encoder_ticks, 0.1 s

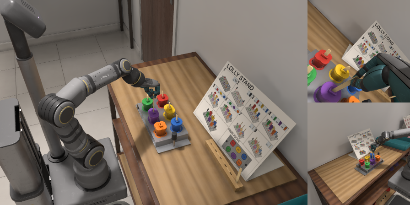R joints -29 -22 8 123 -34 51 60, 377 152 197, 10 -2 -99, 99 -13 10, 0, tips 13 35 104, 14 46 105, 6 37 56. Torso joints 425. Base. Camera 49 -765 1046, 25 70 -67, 94 -34 0
1722,1799,2139,3450,1662,2624,2727,0,13,35,104,14,46,105,6,37,56,425,0,0,2048

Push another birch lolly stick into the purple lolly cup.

1737,1807,2155,3518,1631,2552,2782,0,14,40,103,15,40,103,6,37,56,425,0,0,2048
